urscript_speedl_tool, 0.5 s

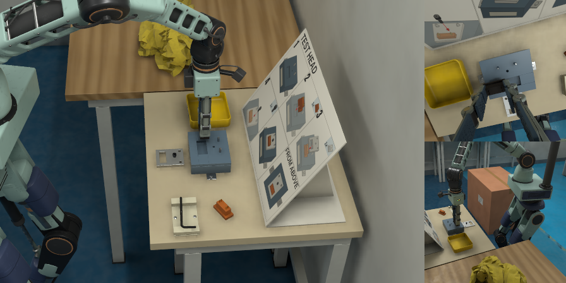R 12 1196 1328, 0 100 0, 11 0 -99, 37. Base. Camera 2082, 2 69 73, 100 -3 0

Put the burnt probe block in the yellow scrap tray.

speedl(in_tool([0.037, -0.186, 0.009, 0.00, 0.00, 0.00]), a=5)
rq_move(204)
set_base([0.000, 0.000, 0.000])
